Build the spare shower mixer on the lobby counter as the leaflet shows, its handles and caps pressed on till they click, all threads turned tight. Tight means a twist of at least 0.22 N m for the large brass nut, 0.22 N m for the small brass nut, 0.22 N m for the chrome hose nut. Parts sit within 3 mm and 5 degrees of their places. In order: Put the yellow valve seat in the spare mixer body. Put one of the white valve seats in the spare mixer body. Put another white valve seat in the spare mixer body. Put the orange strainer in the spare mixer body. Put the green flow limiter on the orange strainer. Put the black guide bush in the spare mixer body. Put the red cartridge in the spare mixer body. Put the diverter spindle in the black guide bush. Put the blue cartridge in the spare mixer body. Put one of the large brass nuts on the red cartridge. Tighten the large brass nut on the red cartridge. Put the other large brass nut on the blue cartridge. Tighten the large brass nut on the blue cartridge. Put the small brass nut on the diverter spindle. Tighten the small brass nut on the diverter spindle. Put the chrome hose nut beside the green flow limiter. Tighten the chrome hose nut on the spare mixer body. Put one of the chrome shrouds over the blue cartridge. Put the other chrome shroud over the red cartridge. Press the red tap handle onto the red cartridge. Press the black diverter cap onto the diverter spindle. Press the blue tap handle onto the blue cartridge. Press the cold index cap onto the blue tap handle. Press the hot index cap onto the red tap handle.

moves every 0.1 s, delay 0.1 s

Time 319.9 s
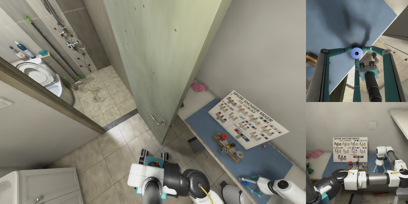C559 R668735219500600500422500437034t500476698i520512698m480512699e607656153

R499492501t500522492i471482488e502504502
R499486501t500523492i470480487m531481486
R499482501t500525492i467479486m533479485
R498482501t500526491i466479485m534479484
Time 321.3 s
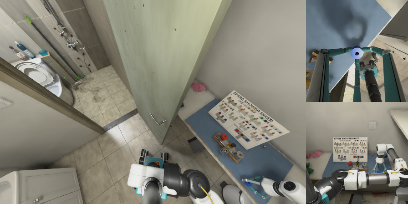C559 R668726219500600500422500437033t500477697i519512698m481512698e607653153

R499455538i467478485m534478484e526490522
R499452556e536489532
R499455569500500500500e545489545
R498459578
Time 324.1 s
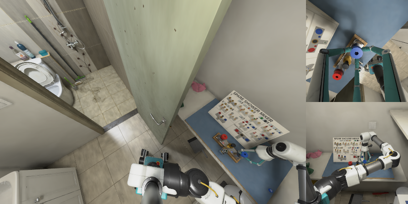C559 R668712262500600500422500437033t500476698i520511698m481511698e631646180

R498511499
hold
hold
hold
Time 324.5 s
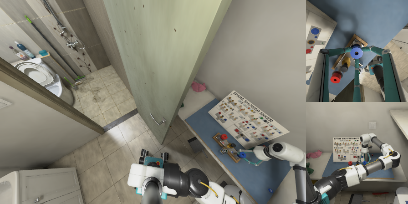C559 R668715261500600500422500437033t500476698i520511698m481511698e631646180

hold
R499499500t500528491i467477484m534477483
R499500500t500529491i466477483m535477482
R499501500
R499503500
R499505500
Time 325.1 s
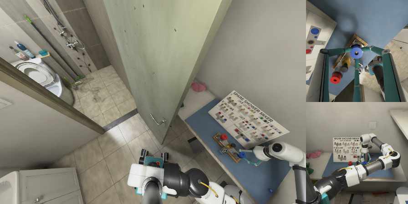C559 R668715261500600500422500437033t500476698i520511698m481511698e631646180

R499508500i466476483
R499512499
R499516499t500531489i464476482m536476482
R500517499t500532488i461479481m538478481
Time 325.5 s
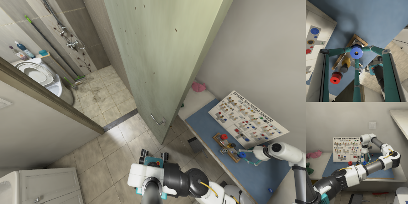C559 R669716262501600501422501437033t500475698i520510697m481510697e632646180

R500516500t500534488i459478481m540478481
R500510500t500537486i456476478m543475478
R500504500t500540484i452473474m547472474e501504501
R500499500t500541483i451472473m548472473
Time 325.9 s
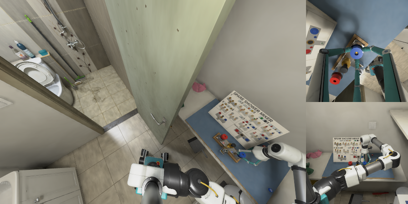C559 R670717262501600501422501437032t500476697i519511697m482511697e633646180

R500495499
R500495499m548471472
R499495499
Rt500539484i453471473m547471473
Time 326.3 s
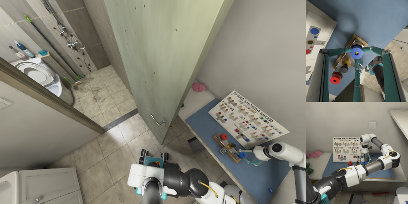C559 R668716261500600500422500437032t500477697i519512697m482512698e631646179

Rt500538485i453472474m546472474
hold
Rt500537485i454473475
hold
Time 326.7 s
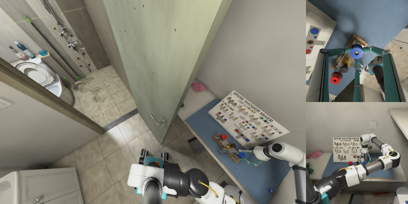C559 R668716261500600500422500437032t500476697i519511698m482512698e631646179

Rt500536486i455473476m545473475
R498498499
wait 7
Rt500535487i457475477m543474477
R499497499t500517495i478487492m522487492
R499496499t500499500i500500501m500500501
Ri501500500m499500500
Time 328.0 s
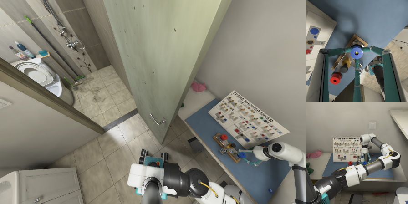C559 R667716261500600500422500437033t500476697i520511698m481512698e630646179

R499495499t500499500i501501500m500501500
R499487499t500499500i501501499m500501499
R501478497t500502499i499499499m502499499
R510470485
